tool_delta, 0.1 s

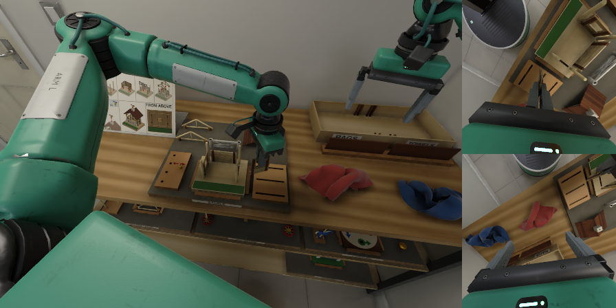R 338 260 387, 0 100 1, -90 0 44, 110. L 84 416 369, 0 100 0, -30 0 95, 4. Camera 574, 0 72 69, 100 0 0

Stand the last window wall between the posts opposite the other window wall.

R500500500 L512520479500501481496
